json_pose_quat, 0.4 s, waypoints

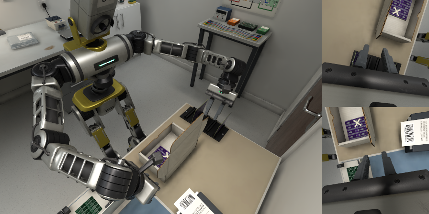R 578 -175 156, -3 47 -88, 100 6 0, 30. L 551 194 157, 6 -48 -87, -99 -16 2, 31. Base. Camera 748 -314 707, -48 50 -72, 70 71 3
{"right": {"position": [0.578, -0.175, 0.156], "rotation": [0.176, -0.664, -0.708, -0.166], "gripper": 0.030}, "left": {"position": [0.551, 0.194, 0.157], "rotation": [0.170, 0.739, -0.626, 0.184], "gripper": 0.031}, "base": [0.000, 0.000, 0.000]}

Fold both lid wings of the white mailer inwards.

{"left": {"position": [0.556, 0.192, 0.158], "rotation": [0.166, 0.709, -0.662, 0.179]}}
